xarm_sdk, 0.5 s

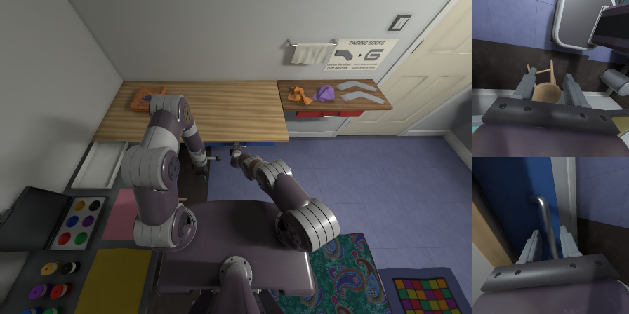R 629 -6 709, 85 0 -52, -52 0 -85, 38. L 349 172 843, -16 0 -99, -99 0 16, 54. Base. Head 0 60. Camera 11 0 1639, 50 0 -87, 0 -100 0
right.set_servo_cartesian([628.5, -6.1, 709.4, -121.4, 0.1, -90.2])
right.set_gripper_position(343)
left.set_servo_cartesian([348.6, 171.9, 843.2, 170.6, 0.1, -89.9])
left.set_gripper_position(488)
base.move(0.0, 0.0, 0.0)
head.move(0.0, 60.1)

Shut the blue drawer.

right.set_servo_cartesian([591.1, -5.2, 731.6, -121.5, 0.1, -90.7])
right.set_gripper_position(397)
left.set_servo_cartesian([347.9, 172.1, 843.4, 170.6, 0.0, -89.9])
base.move(-0.4, 0.1, 0.0)
